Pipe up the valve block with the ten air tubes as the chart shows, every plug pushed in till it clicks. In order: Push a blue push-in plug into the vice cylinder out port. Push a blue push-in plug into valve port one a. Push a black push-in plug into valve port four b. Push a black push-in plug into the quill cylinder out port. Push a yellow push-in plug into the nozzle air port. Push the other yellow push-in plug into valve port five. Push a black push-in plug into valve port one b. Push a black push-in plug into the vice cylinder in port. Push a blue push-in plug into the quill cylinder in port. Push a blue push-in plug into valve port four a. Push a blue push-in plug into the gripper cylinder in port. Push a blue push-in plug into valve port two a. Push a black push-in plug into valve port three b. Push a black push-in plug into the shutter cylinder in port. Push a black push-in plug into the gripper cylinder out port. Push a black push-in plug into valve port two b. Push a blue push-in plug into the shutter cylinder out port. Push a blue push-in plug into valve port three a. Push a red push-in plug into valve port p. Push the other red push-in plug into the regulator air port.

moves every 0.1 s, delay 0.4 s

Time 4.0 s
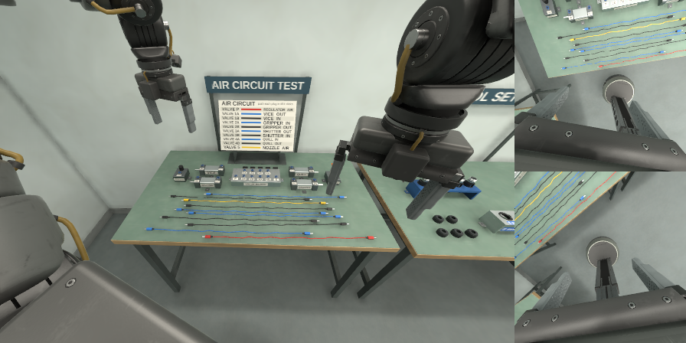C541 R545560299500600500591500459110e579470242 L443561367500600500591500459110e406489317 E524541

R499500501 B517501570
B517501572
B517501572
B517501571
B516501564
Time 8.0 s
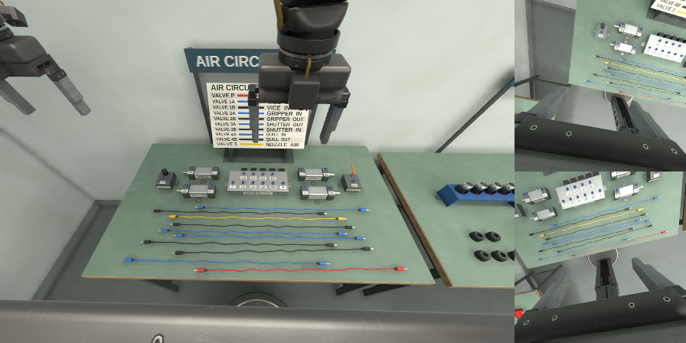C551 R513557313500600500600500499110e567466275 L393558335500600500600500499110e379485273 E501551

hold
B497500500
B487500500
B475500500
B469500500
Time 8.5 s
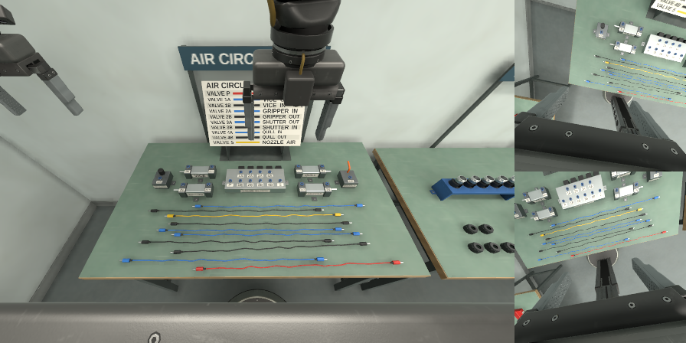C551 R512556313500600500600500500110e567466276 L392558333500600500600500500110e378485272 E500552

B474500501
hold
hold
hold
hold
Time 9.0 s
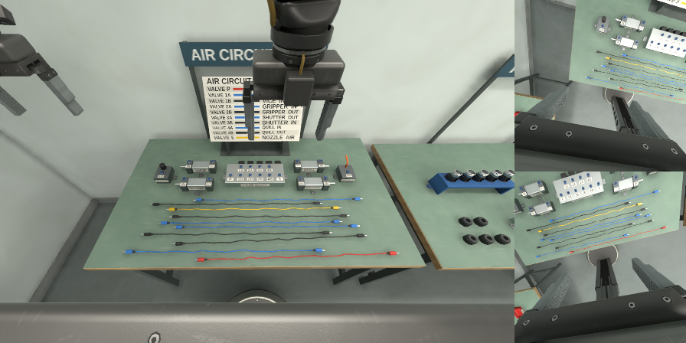C552 R512557313500600500600500500110e567466277 L392558333500600500600500500110e378485273 E500552

hold
hold
hold
hold
hold
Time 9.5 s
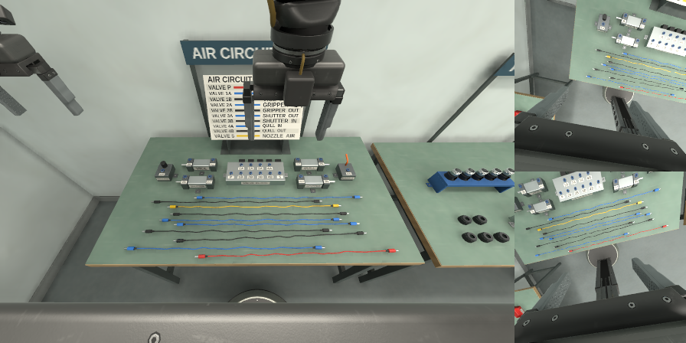C552 R512557313500600499600500500110e567466273 L392558333500600499600500500110e378485269 E500552

hold
hold
R500506506498504503460 L495505503503503499460e496501495
R500513510497508507460 L488510502506506498460e489504490
R500524523494516512460 L477522506511511497460
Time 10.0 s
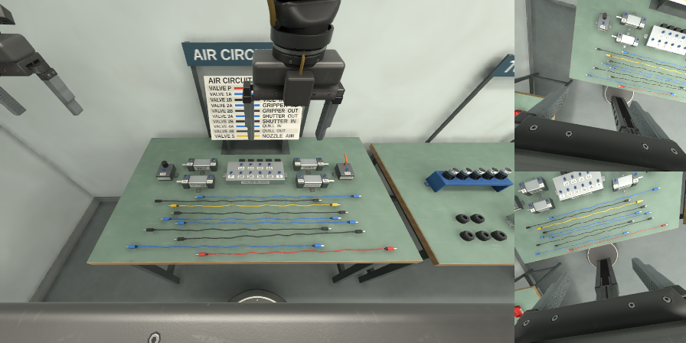C551 R512556313500600500600500500110e567466277 L392557334500600500600500500110e378485273 E500552

R499534536492523516460 L467534512514515497460
R499540546490530519460 L458544512516517497460
R498540548489533519460 L454550509516518498460
R500537544489536518470 L456554500515518500469
R502532537490537516500 L460555491513517502500
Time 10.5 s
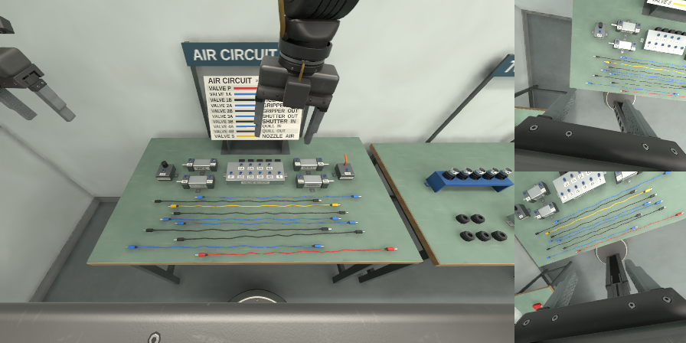C551 R512563321488599495598511484079e571471286 L385564337504599510599498489076e373488270 E500552

R505528533492537514500e533541520 L466556486510516504500
R508527532492537512500e529537514 L471559484508515505500
R510528533492538512500e527536511 L476564485507515507500
R512529534492538511500 L482567487505515508500
R516529532492539510500 L489569488504515510500
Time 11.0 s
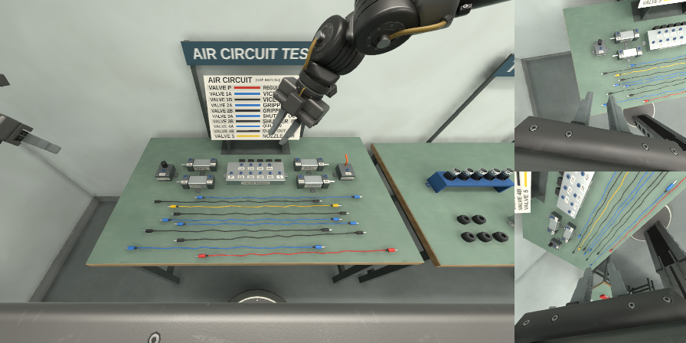C552 R512582341455589495565528429027e592495306 L364590337512594532591503459026e351513254 E500552

R519528529493538509500 L496566489503515511500e495537495
R520525523495534508500 L503557490502514511500e500512507
R518522517496528507500 L506546492500511510500e503489518
R517520514496525506500e514525501 L509540495500510509500e506482530
R520522515497525505500e515528501 L512540498500511510500e510481542
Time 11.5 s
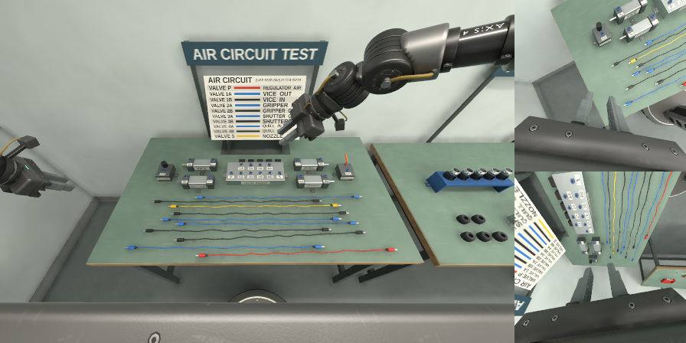C552 R520599359443580520495521402027e607517312 L355627329508592538574520435026e341544244 E500552

R523527516497527505500 L516543500500512511500e516486556
R525528515497528506500 L520543502499512511500e523493567
R525527512497526505500 L522538503499511510500e526500565
R524525509497523504500 L521530504499510509500e531502563
R523523506498521504500 L515517502500507506500e533495555
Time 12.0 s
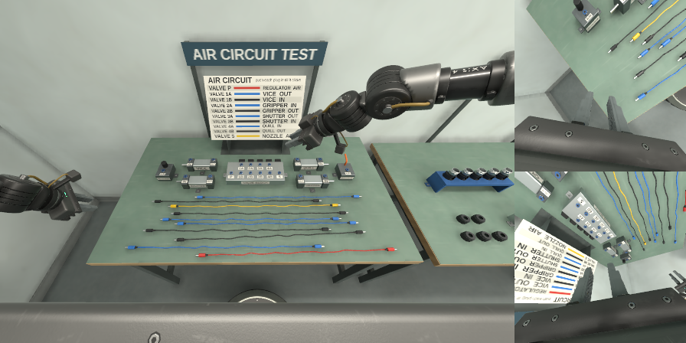C551 R528609367448576539453512413027e613527313 L358647327500593538557531424026e343539256 E500552

R522522505499521504500 Le523494534
R516515503499514503500 L502500500
R507506501500506501500 L500500499
hold
hold
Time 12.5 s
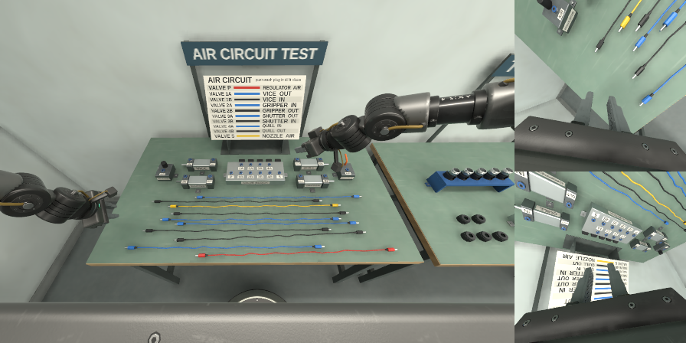C552 R540622372462575554420503440027e617538313 L367662328492593537539537416026e357537287 E500552

R499500500
hold
hold
L501499500
hold
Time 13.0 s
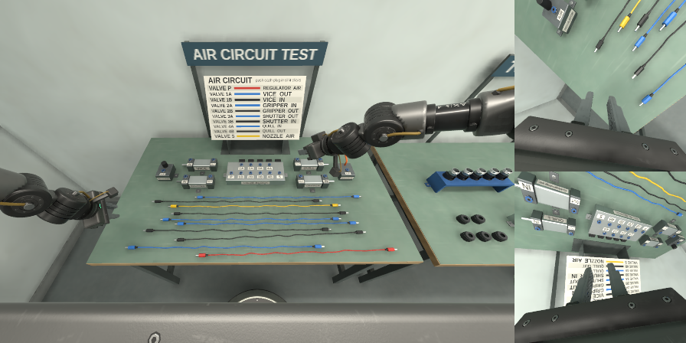C551 R543625373466574558415501448027e618541313 L367662328492593537539537416026e359536290 E500552

hold
hold
hold
hold
L499499499
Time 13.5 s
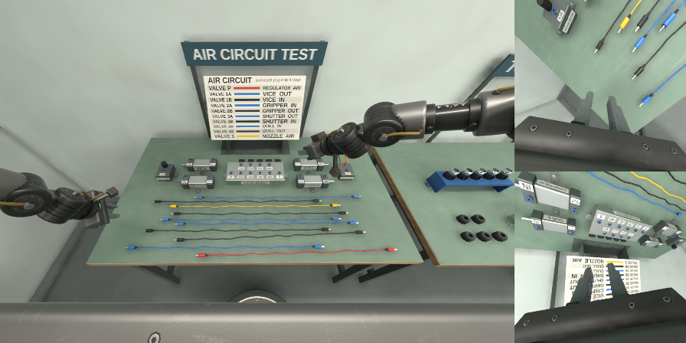C551 R543625373466574558415501447027e618541313 L367662329492593537539537416026e359536290 E500552

L495497499501499501500
L489493499502498501500
L483490499503496502500e488496481
L477487498504495502500e484496473
L473486495505494503500e482498468
L471485493506494503500e480499461
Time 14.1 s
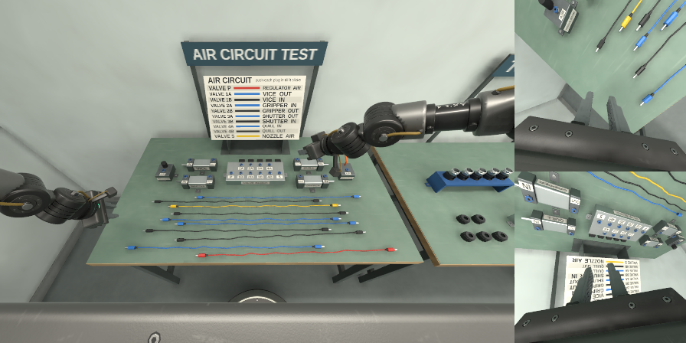C552 R543625373466574558415501447027e618541313 L366661328491592538539538416026e359536289 E500552

L472486491506493502500e478504454
L475490488506492501500e479510452
L480495488506492500500e480519449
L487501488506492499500e483525449
L497506490506493497500e486536451
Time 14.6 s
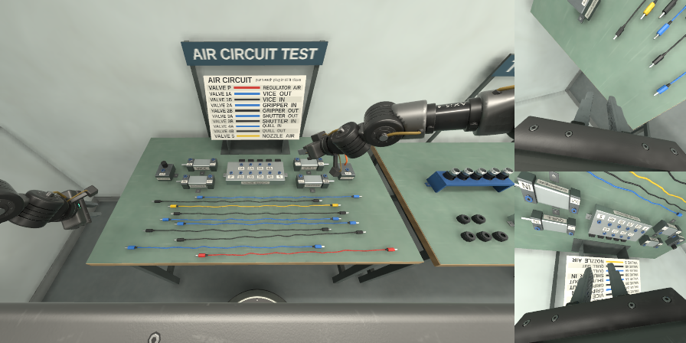C552 R543625373466574558415501447027e618541313 L353654326484588544545546424026e351534275 E500552

L508511495506495496500e491544457
L519515501506496495500e495551461
L531517508506498493500e500556469
L541516516506501492500e506560479
L551515524506503492500e511562491
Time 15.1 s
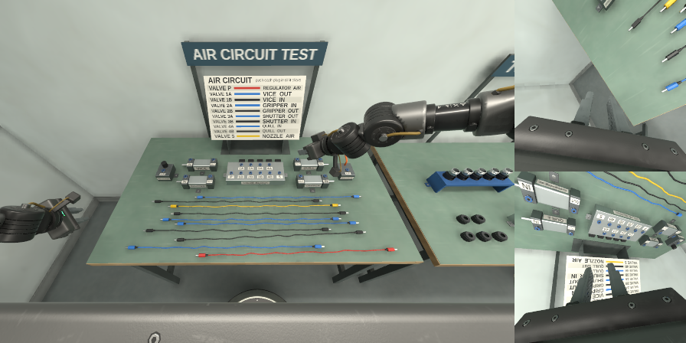C551 R543625373466574558415501447027e618541313 L347655321481584551556552436026e341549246 E500552

L557512528506505492500e515560500
L562506533507506492500e518556507
L564501535507508492500
L564495535507509493500
L562491534506509494500
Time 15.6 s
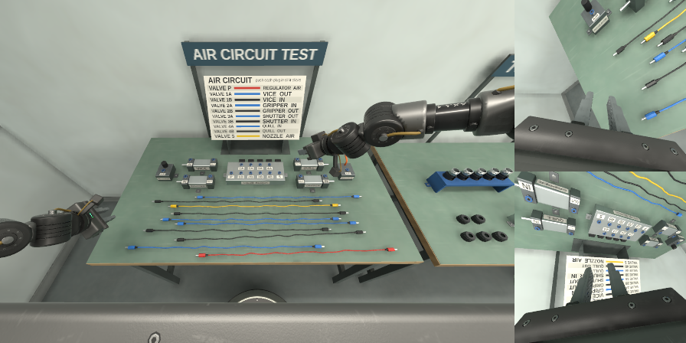C551 R543625373466574558415502447027e618541313 L369662329492580560562551440026e344579238 E500552

L555488530506508495500
L548487526506508496500
L539488520505507497500
L529490515503505498500
L518494509502503499500
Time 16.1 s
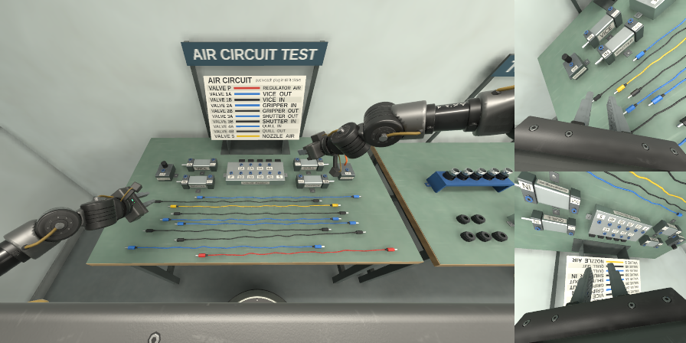C552 R543625373466574558415502447027e618541313 L397660345509573567560550437026e353598244 E500552

L508497504
hold
hold
hold
hold
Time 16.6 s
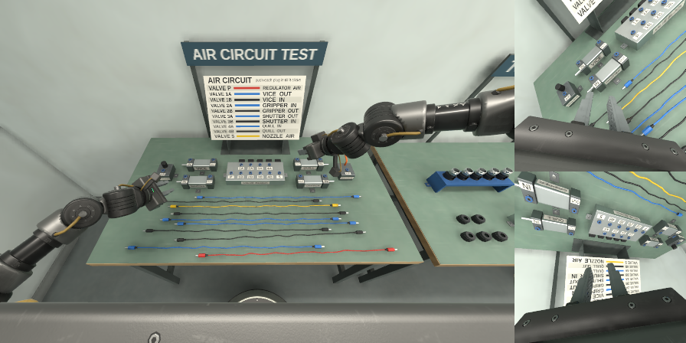C552 R543625373466574558415501447027e618541313 L413656353518569571556552435026e360608253 E500552

hold
L499500500
hold
hold
L500500499
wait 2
R505505500499504500500 L502503501499501503500
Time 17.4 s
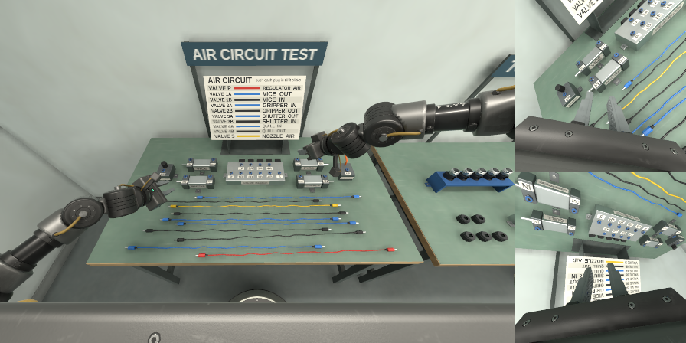C552 R543625373466574558415501447027e618541313 L412656353518568571556552436026e360608253 E500552

R512512501499509499500 L505508503497502507500
R524524501499518499500 L510518506494504513500
R537535501499526499500 L516526508491506520500
R547545499500532499500e500535502 L521531510489508526500
R553548497501534499500e500539501 L524530511488509529500
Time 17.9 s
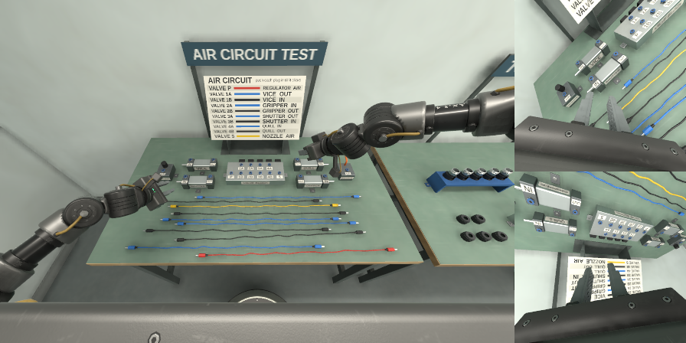C551 R544626373468575558413501450027e618541313 L413657354517569570554553435026e361608253 E500552

R556549494502535499500 L525529510488509530500
R556548491502534498500 L526527509488509531500
R556547488503534498500 L525525508487509531500
R555546486504535499500 L523522507487509531500
R556547485505536498500 L521520504485509532500
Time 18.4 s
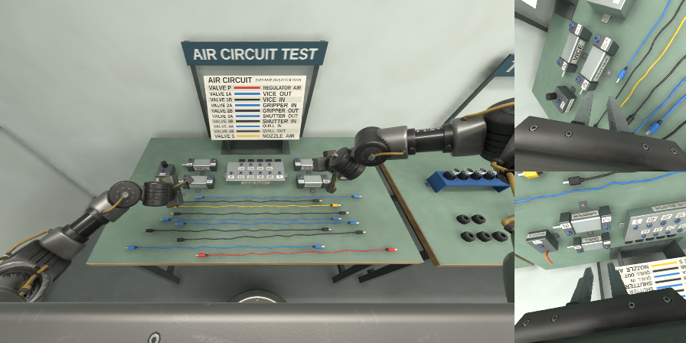C552 R565646372500575566400502497027e617554314 L422670358494582557523556421026e374615270 E500552

R555547485505537498500 L519518502484509533500
R551545486505537497500 L516515499483508532500
R546542486505537496500 L512513497482507530500
R535532487504530496500 L507509496485505524500
R524522490503521497500 L502506497489504517500
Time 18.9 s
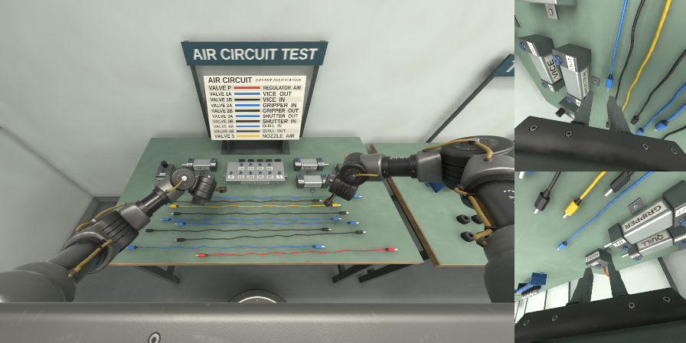C552 R593669366540571558416502554027e614575313 L433682361457580541481537409026e404621292 E500552

R512511494502512498500 L499503497494502509500
R504504497
L500500499
hold
hold
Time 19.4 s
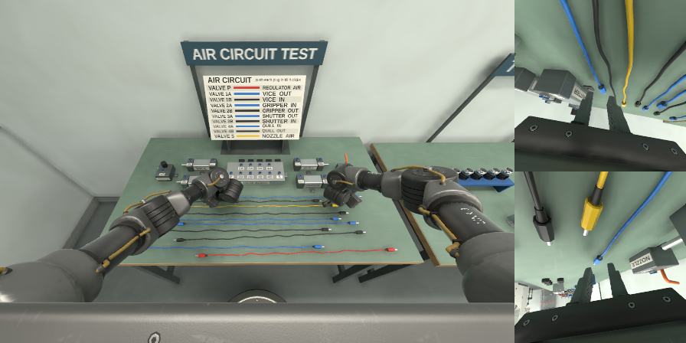C552 R611686360567565536453500588027e602595310 L437687361430565529463502407026e430618302 E500552

hold
R509504507501502500500e496498503 L490504505499499500500
R517507513501503500500 L481508510499497500500
R515506512 L481509510
R506503505500501500500 L490508507
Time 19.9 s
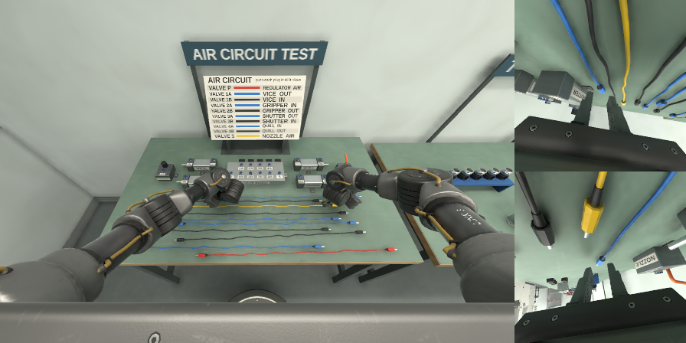C552 R611687360568564534455500589027e601597310 L438687361429564529463501407026e432618303 E500552

R501502501 L496505504
R501502499 L499502503
R501503500 L500504502
R501504500 L500507501
R501507501 L500507500
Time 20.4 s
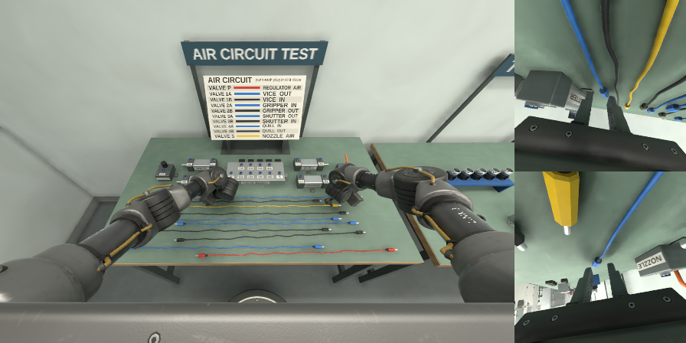C552 R616689364570564533458500591027e599597311 L431690364428564526465500406026e432615306 E500552

R502508501 L500505500500500500474
R501507501
R501504500
hold
hold
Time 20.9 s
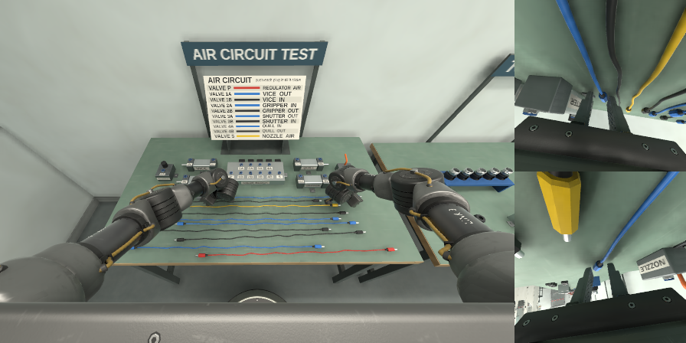C552 R617692364570564533458500591027e598598311 L431693365428564526465500406027e434614307 E500552

hold
R500501499500500500473
hold
hold
hold
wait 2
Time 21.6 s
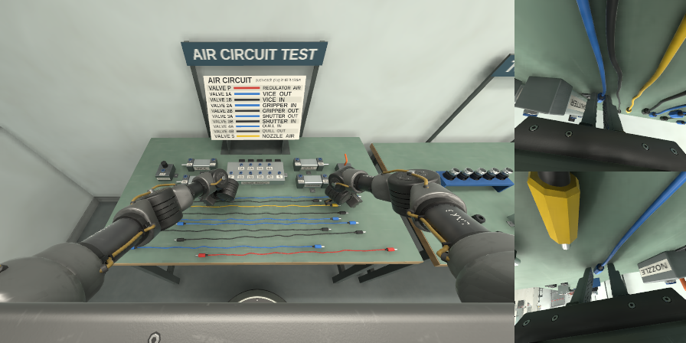C551 R617693365570564533458500591027e597599311 L431693365428564527465500406012e434614307 E500552

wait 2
R499496501500500501500 L500496500
R496488503501500502500 L500489502501500499500
R489475507504501507500 L499475511504498495500
R479464512507503514500 L495463519508496490500
R468456518511505522500 L490455529513492484500
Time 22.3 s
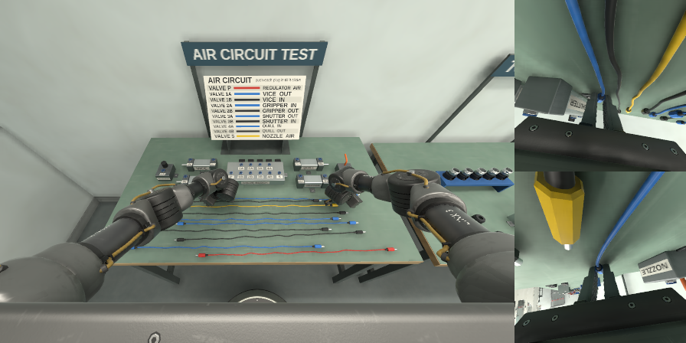C551 R617692365569564533458499591012e597599311 L431692365428564526465500406012e434614307 E500552

R458452523513507527500 L487453536516490480500
R448453526513508531500e521473500 L488454538517489476500
R441458526512509532500e512479502 L491458536517489475500
R435464524510510532500e502487504 L495464531515488474500
R431470521508511531500e492494507 L499469526513488473500
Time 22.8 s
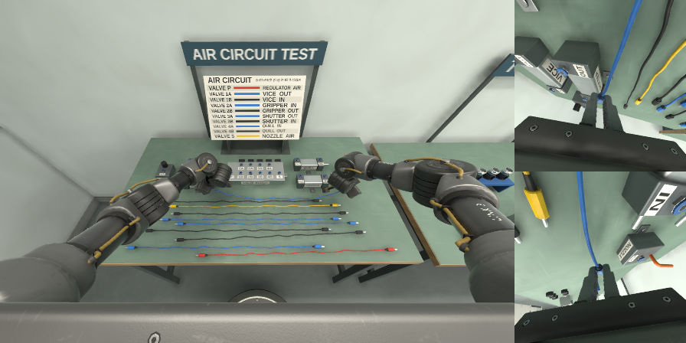C551 R607677370555574538464480591012e607590311 L429677374438572530474518405012e424612307 E500552

R427476518506511530500 L503475521512489473500
R424480516504512529500 L505479518510489473500e488499497
R424485513502512527500 L507483514508488474500
R424489512502513525500 L509486511507488474500
R424492510501514524500 L512491508506488474500
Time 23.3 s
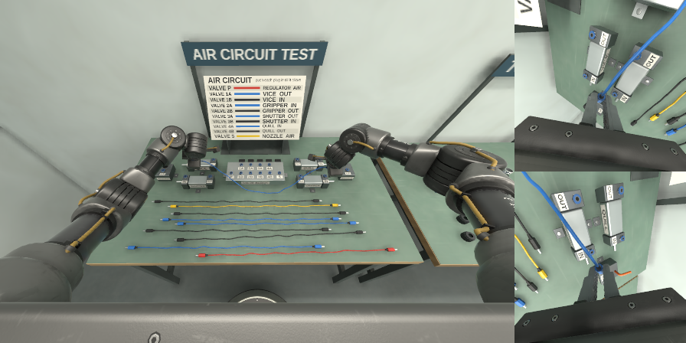C552 R576659382519587546499453588012e611581312 L427658390466585541509546412012e411607308 E500552

R424494508500514523500 L513493506505488475500
R424497506499514522500 L514495505504488475500
R424498505499514522500e458514505 L514497504502488476500
R424499504499515522500 L514499503501488476500
R425499504498515521500 L514499503501488476500
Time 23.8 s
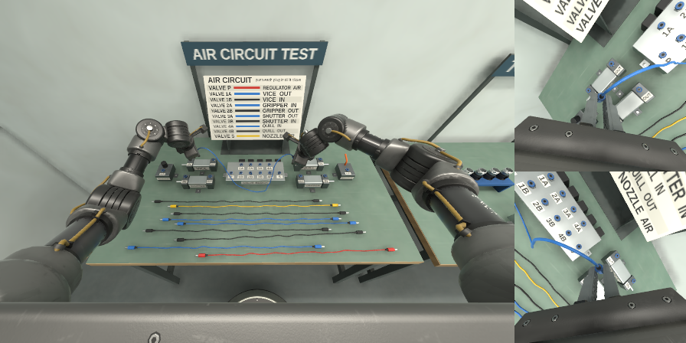C552 R534652388488587548544461581012e593587318 L432651396499587549551542425012e408610305 E500552

R428500502497515520500 L514500502500488477500
R433499501498515519500 L513500502499488478500
R448500500498512515500 L511501501499491483500
R466500500499508510500 L507500501499494489500
R485500500 L503499501499497495500
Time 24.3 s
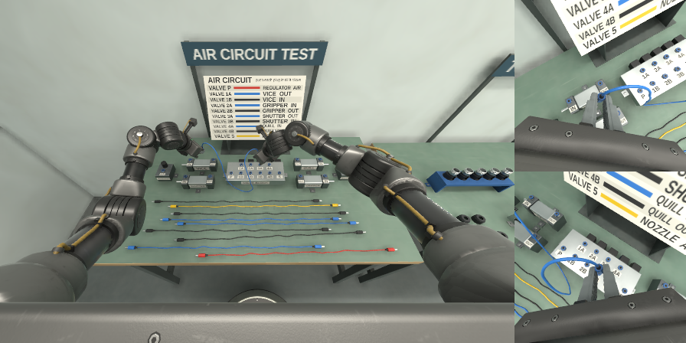C552 R499652391471581550571483568012e574593320 L438650398522582553577519439012e411614302 E500552

R496500500
hold
hold
hold
hold
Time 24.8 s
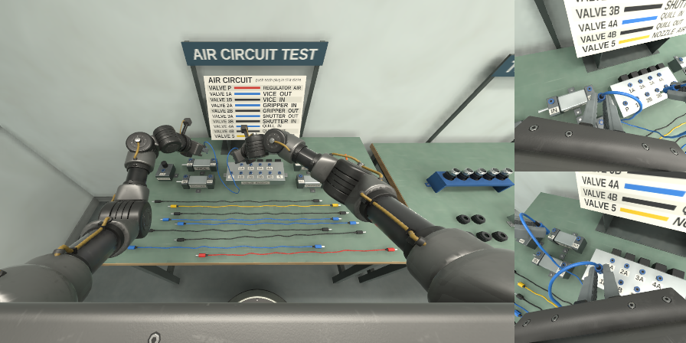C552 R480652391464577553583500556012e558598317 L442650399533577555586500449012e414617301 E500552

hold
L501500500 B503500500
B514500500
R500500501 B527500500
L500503504 B534500501
